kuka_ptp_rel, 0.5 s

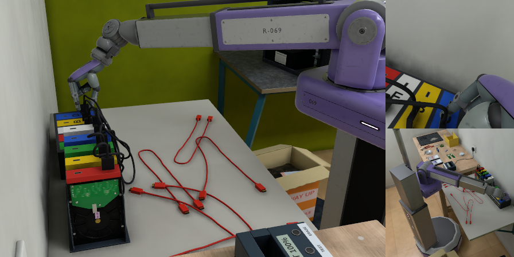R joints 64 81 214 40 -68 -47, 485 -579 106, 11 31 -94, 93 -36 -1, 2, tips 17 32 122, 23 64 123, 7 33 70, -8 29 64, -17 31 56. Torso joints 705. Base. Camera 912 567 604, -52 -74 -43, -82 57 2

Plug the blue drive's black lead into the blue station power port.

PTP_REL {A1 0.38, A2 -0.58, A3 -8.9, A4 2.04, A5 2.36, A6 -0.93}
GRIP(0.0)
SET_thumb({thumb_x 0.3, thumb_y 4.5, thumb_z -2.9})
SET_index({index_x 0.7, index_y -3.6, index_z -2.4})
SET_middle({middle_x 0.0, middle_y -0.1, middle_z -1.0})
SET_little({little_x 0.4, little_y 0.0, little_z -1.1})
